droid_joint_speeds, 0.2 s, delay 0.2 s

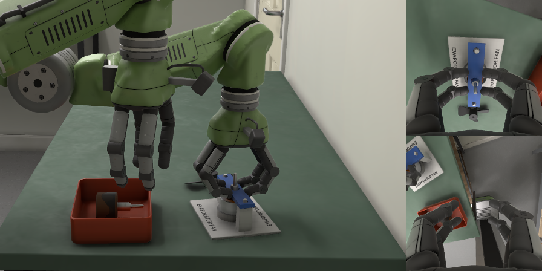R joints -30 9 80 24 120 148 -111, 504 47 998, 0 0 -100, -15 -99 0, 55, tips 18 -36 146, 18 35 146, -18 35 146, -18 -35 147. L joints 3 38 10 61 127 139 143, 630 220 891, 1 -1 -100, -95 -32 0, 20, tips 19 19 128, 18 -17 129, -18 -17 128, -18 19 128. Torso joints 712. Base. Camera 614 -730 1306, -4 95 -32, 100 5 3

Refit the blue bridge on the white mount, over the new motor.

[0.00, -0.01, 0.01, 0.00, 0.00, 0.00, 0.00, 0.57, 0.000, 0.000, 0.000, 0.000, 0.000, 0.000, 0.000, 0.000, 0.000, 0.000, 0.000, 0.000, 0.00, 0.00, -0.03, 0.00, 0.04, -0.06, 0.04, 0.98, 0.000, 0.000, 0.000, 0.000, 0.000, 0.000, 0.000, 0.000, 0.000, 0.000, 0.000, 0.000, 0.000, 0.000, 0.000, 0.00]
